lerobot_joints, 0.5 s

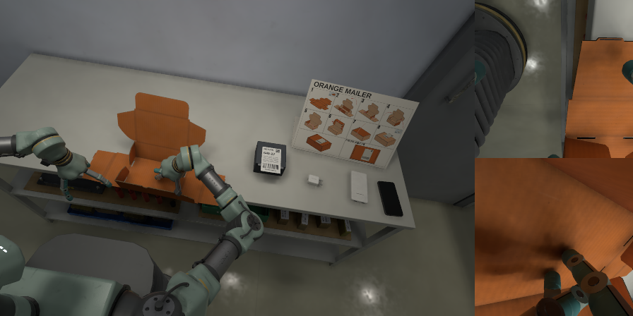R joints 55 29 -56 97 -132 91 124, 529 -43 817, 10 54 -83, 8 83 55, 32, tips 0 34 130, 11 12 155, -20 10 156. L joints 90 49 -99 116 -117 88 70, 441 198 845, 1 -15 -99, 88 47 -6, 140, tips 0 78 147, 67 -39 147, -67 -39 147. Torso joints 301. Base. Camera 46 -313 1754, 55 0 -84, 13 -99 9
{"right_j1.pos": 55.2, "right_j2.pos": 29.5, "right_j3.pos": -55.9, "right_j4.pos": 96.8, "right_j5.pos": -132.0, "right_j6.pos": 90.6, "right_j7.pos": 123.5, "right_grip.pos": 23, "right_thumb_x.pos": 0.0, "right_thumb_y.pos": 33.8, "right_thumb_z.pos": 129.8, "right_index_x.pos": 11.2, "right_index_y.pos": 12.0, "right_index_z.pos": 155.1, "right_middle_x.pos": -20.1, "right_middle_y.pos": 9.7, "right_middle_z.pos": 156.4, "left_j1.pos": 90.2, "left_j2.pos": 49.3, "left_j3.pos": -99.2, "left_j4.pos": 116.3, "left_j5.pos": -117.1, "left_j6.pos": 87.6, "left_j7.pos": 69.6, "left_grip.pos": 98, "left_thumb_x.pos": 0.0, "left_thumb_y.pos": 78.1, "left_thumb_z.pos": 147.4, "left_index_x.pos": 67.3, "left_index_y.pos": -38.9, "left_index_z.pos": 147.3, "left_middle_x.pos": -67.4, "left_middle_y.pos": -39.1, "left_middle_z.pos": 147.1, "t1.pos": 301.4, "forward.pos": 0.0, "left.pos": 0.0, "turn_left.pos": 0.0}

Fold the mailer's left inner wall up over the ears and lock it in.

{"right_j1.pos": 54.8, "right_j2.pos": 28.8, "right_j3.pos": -57.2, "right_j4.pos": 95.1, "right_j5.pos": -131.5, "right_j6.pos": 91.6, "right_j7.pos": 122.9, "right_grip.pos": 20, "right_thumb_x.pos": 0.0, "right_thumb_y.pos": 33.8, "right_thumb_z.pos": 129.8, "right_index_x.pos": 10.9, "right_index_y.pos": 9.7, "right_index_z.pos": 153.9, "right_middle_x.pos": 12.4, "right_middle_y.pos": -14.7, "right_middle_z.pos": 139.2, "left_j1.pos": 89.2, "left_j2.pos": 53.4, "left_j3.pos": -97.2, "left_j4.pos": 119.2, "left_j5.pos": -121.9, "left_j6.pos": 84.0, "left_j7.pos": 77.3, "left_grip.pos": 92, "left_thumb_x.pos": 0.0, "left_thumb_y.pos": 73.6, "left_thumb_z.pos": 146.6, "left_index_x.pos": 63.3, "left_index_y.pos": -36.4, "left_index_z.pos": 146.3, "left_middle_x.pos": -63.2, "left_middle_y.pos": -36.5, "left_middle_z.pos": 146.9, "t1.pos": 301.3, "forward.pos": 0.0, "left.pos": 0.0, "turn_left.pos": 0.0}
